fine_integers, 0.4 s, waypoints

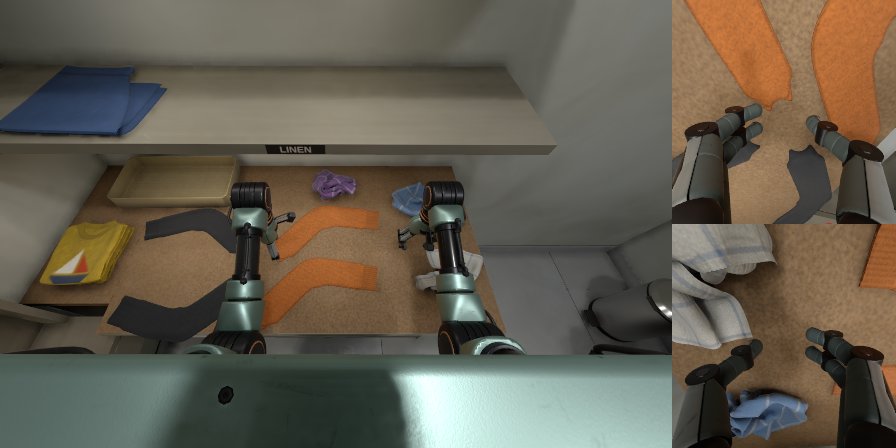R 483 -239 871, 0 0 -100, 5 100 0, 47, tips 0 -33 146, 12 32 146, -12 32 146. L 465 190 887, 0 0 -100, -94 -34 0, 48, tips 0 33 146, 12 -32 147, -12 -32 147. Base. Head 0 58. Camera 124 8 1563, 53 0 -85, 0 -100 1
48333,-23921,87109,-850,-31369,70,4735,0,-3259,14553,1152,3186,14645,-1152,3187,14644,46507,18960,88656,25732,-17986,15,4816,0,3346,14554,1152,-3180,14672,-1151,-3180,14672,0,0,0,12,10115

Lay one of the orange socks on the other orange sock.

48235,-24449,87000,-855,-31377,-21,4794,0,-3287,14558,1151,3235,14657,-1152,3235,14657,46409,18430,88804,25760,-18012,-20,4839,0,3331,14550,1151,-3216,14678,-1152,-3217,14678,-21,-126,-9,-4,10109
